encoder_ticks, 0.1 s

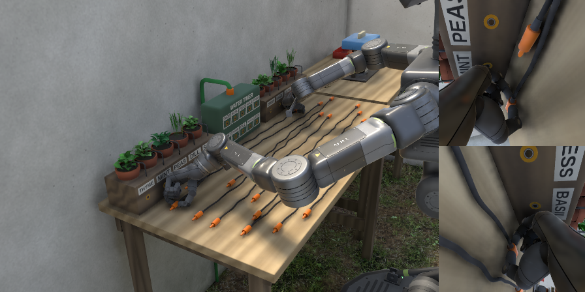R joints 89 36 -106 80 34 -84 56, 606 -348 801, -13 -66 -74, 98 -19 0, 2, tips 18 34 106, 19 59 107, 6 44 69, -10 40 62, -21 40 56. L joints 63 49 -64 78 16 -75 28, 606 479 802, -8 67 -74, -99 -12 0, 2, tips 18 -34 105, 19 -59 107, 6 -44 69, -10 -40 62, -21 -39 55. Torso joints 229. Base. Camera -141 1270 1524, 53 -73 -44, -83 -56 -6
3061,2456,837,2962,2439,1092,2681,2,18,34,106,19,59,107,6,44,69,-10,40,62,-21,40,56,2764,2606,1316,2939,2229,1200,2365,2,18,-34,105,19,-59,107,6,-44,69,-10,-40,62,-21,-39,55,229,0,0,2048

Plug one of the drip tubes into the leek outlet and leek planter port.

3067,2462,839,2976,2444,1083,2678,0,19,42,102,20,50,103,6,44,66,-10,40,59,-21,40,54,2766,2613,1318,2954,2235,1189,2360,0,19,-42,102,20,-50,103,6,-44,66,-10,-40,59,-21,-39,53,229,0,0,2048
